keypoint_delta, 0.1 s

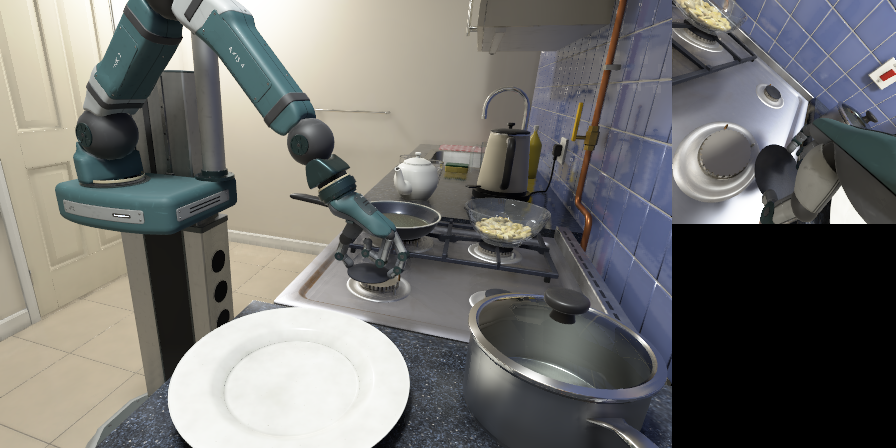R 62 295 611, -4 100 1, 90 4 -43, 41, tips 16 10 114, 15 87 114, 6 45 63. Camera 336, 1 33 95, 100 -2 0

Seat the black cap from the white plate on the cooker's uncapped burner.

R517510538511501490487500508t500511498i501485498m500500500
